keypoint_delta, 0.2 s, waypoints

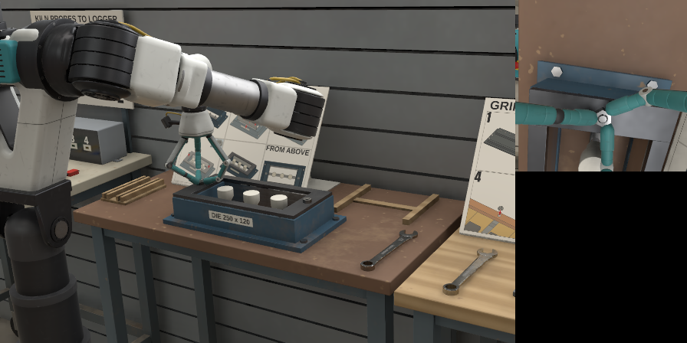R -169 563 1640, 0 100 0, 83 0 56, 14, tips 0 -11 164, 18 2 168, -5 10 167. Base. Camera 1467, -2 30 95, 100 6 0

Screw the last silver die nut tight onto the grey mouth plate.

R499497503496500497503500502t500498500i501500500m499501500 B500500500
